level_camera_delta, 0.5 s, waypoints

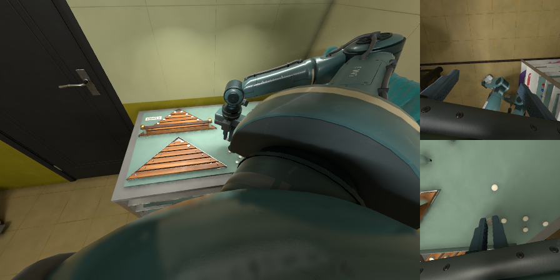R 76 438 405, 0 100 0, 88 0 -48, 11. L -486 265 -246, -1 100 0, 13 0 99, 110. Base. Head -51 48. Camera 503, 0 75 67, 100 0 0

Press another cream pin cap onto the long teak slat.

R430504422500499500489 L500500501 B500500500
